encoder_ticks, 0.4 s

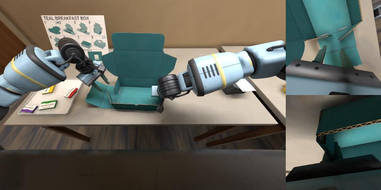R joints 131 24 -121 115 -122 66 -75, 512 -98 37, 46 -3 -89, 5 100 -1, 9. L joints 98 45 -64 102 -99 91 -72, 530 208 92, 5 -20 -98, -82 55 -16, 44. Torso joints 370. Base. Head 0 55. Camera 199 0 481, 57 0 -82, 0 -100 0
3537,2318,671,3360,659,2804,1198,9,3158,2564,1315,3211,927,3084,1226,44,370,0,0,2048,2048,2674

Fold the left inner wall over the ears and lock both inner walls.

3536,2317,670,3357,664,2801,1192,0,3111,2572,1342,3163,979,3046,1339,44,370,0,0,2048,2048,2674
